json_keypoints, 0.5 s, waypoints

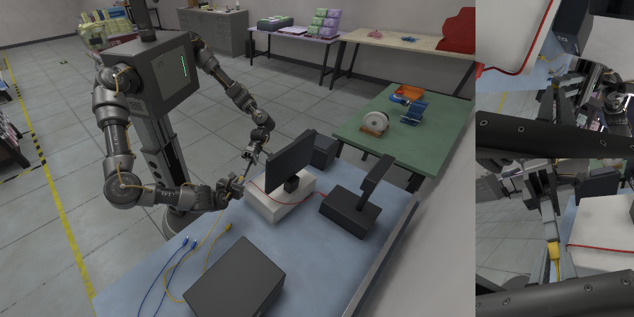R 495 -158 154, 5 92 -38, 100 -6 -2, 16. L 499 -124 162, -6 -91 -42, -1 -42 91, 7. Base. Camera 790 -741 871, -34 66 -67, 91 41 -6
{"right": {"points": [489.8, -268.6, 199.9, 477.6, -156.8, 154.2, 513.2, -158.9, 153.6]}, "left": {"points": [505.6, -15.8, 212.6, 498.7, -130.1, 174.3, 499.0, -118.9, 150.1]}, "base": [0.0, 0.0, 0.000]}

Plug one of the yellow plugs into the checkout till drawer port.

{"right": {"points": [490.4, -268.8, 200.0, 486.5, -157.6, 154.1, 506.4, -158.8, 153.7]}, "left": {"points": [505.7, -16.2, 212.2, 497.9, -136.5, 187.2, 498.4, -113.2, 136.8]}, "base": [0.2, 0.0, 0.000]}
